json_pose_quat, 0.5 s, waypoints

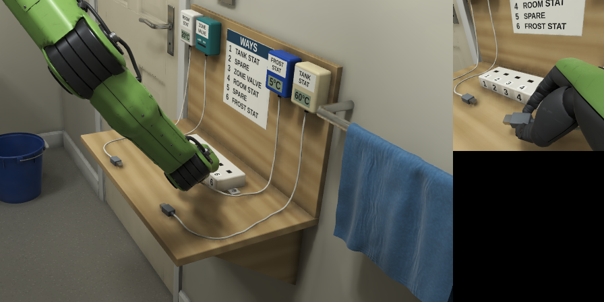R 286 -481 58, 46 49 -74, 85 -48 21, 6, tips 15 32 124, 16 61 126, 6 44 66, -10 41 59. Camera -736 -755 621, 89 16 -43, 20 -98 6
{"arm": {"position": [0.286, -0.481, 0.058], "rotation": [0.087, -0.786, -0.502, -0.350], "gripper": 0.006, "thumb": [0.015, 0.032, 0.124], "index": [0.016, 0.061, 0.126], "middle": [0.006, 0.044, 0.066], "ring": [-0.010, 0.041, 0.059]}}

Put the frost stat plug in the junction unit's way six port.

{"arm": {"position": [0.317, -0.461, 0.058], "rotation": [0.099, -0.770, -0.526, -0.347], "gripper": 0.000, "thumb": [0.017, 0.038, 0.122], "index": [0.017, 0.055, 0.124]}}
